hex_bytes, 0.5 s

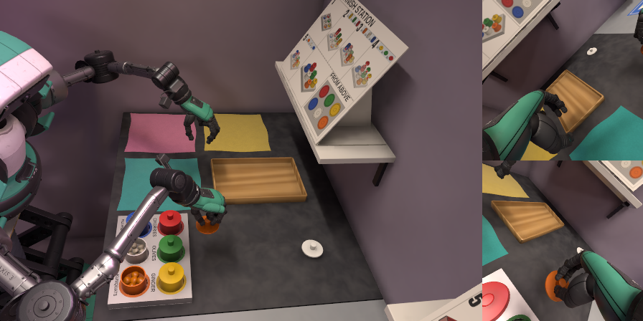R -13 789 700, 1 100 1, 89 -2 45, 8, tips 16 34 124, 24 56 125, 6 58 125, -10 43 56, -22 42 51. L -57 739 991, 1 100 0, -100 1 5, 39, tips 15 -20 124, 24 -74 125, 6 -74 125, -10 -40 66, -22 -39 59. Base. Camera 1694, 6 64 77, 100 -10 0

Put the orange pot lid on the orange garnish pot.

6F62F67E38017ED6DAFFF800800800800800800800800800800800800800800800800800800800800800979800800800800800800800800800800800800800800800800800800
